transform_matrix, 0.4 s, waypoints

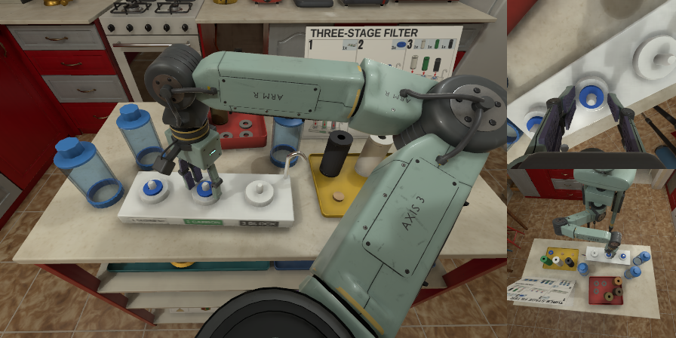R 519 191 70, 0 0 -100, -35 -94 0, 54. Base. Head 13 48. Camera 233 17 474, 65 15 -74, 22 -98 0
matrix: 0.937 -0.350 0.001 0.519 -0.350 -0.937 -0.001 0.191 0.001 0.000 -1.000 0.070; gripper: 0.054
base: 0.000 0.000 0.000
head: 0.221 0.838

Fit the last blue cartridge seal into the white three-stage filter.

matrix: 0.937 -0.350 0.001 0.520 -0.350 -0.937 0.000 0.186 0.001 0.000 -1.000 0.102
head: 0.218 0.836
